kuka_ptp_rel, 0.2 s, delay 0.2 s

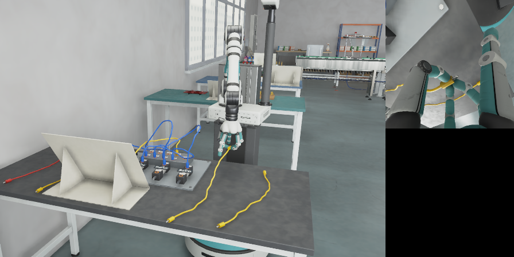R joints -20 22 118 0 38 -76, 496 160 945, 2 1 -100, -11 99 0, 11, tips 0 -13 132, 98 -32 142, 8 11 132, -7 11 132, -89 -29 145. Torso joints 704. Base. Camera 1932 648 1499, -86 -42 -29, -44 90 1

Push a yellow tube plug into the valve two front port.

PTP_REL {A1 -0.68, A2 1.78, A3 3.33, A4 0.11, A5 -4.42, A6 0.54}
GRIP(0.0)
SET_ring({ring_x -1.2, ring_y -0.3, ring_z 0.0})
